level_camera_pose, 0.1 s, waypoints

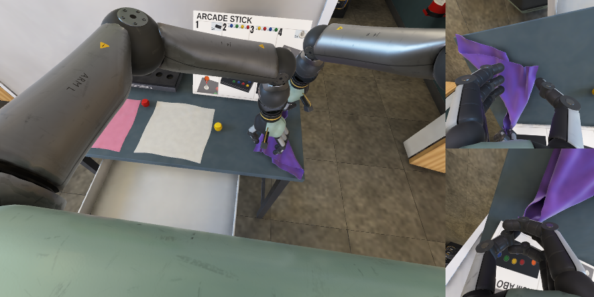R 242 611 547, 3 97 24, -89 14 -43, 0, tips 0 -7 143, 23 -14 125, 0 10 146, -23 -14 125. L 150 613 375, 11 99 -2, -93 11 36, 53, tips 0 36 145, 23 -35 147, 0 -35 147, -23 -35 147. Base. Head 8 60. Camera 1476, 0 87 50, 100 0 0
R561653387503597524411514457000t500500500i500500500m500500500r500500500 L537653344511599498407511536053t500500500i500500500m500500500r500500500 B500500500 E500500

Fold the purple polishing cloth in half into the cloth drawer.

R560654387t500505498i500500499m500493497r500499500 L538654343517598497409517537054 E500499
